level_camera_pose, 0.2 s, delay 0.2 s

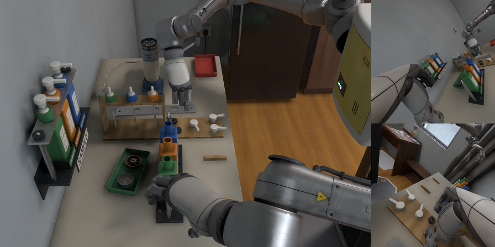R -18 749 949, 1 100 -2, 21 -2 -98, 29, tips 14 19 122, 17 82 123, 7 47 80, -11 44 72. L -22 576 412, -31 91 29, 65 42 -63, 73, tips 11 -6 134, 25 -95 135, 6 -96 136, -11 -96 131. Base. Camera 1638, -1 66 75, 100 2 0
R496687487501600498521498402029t500500500i500500500m500500500r500500500 L495644353469591529565542437073t500500500i500500500m500500500r500500500 B500500500

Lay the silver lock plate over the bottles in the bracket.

R498702504500600500507500400030t500499500 L495644353469591529565542437074t500501500
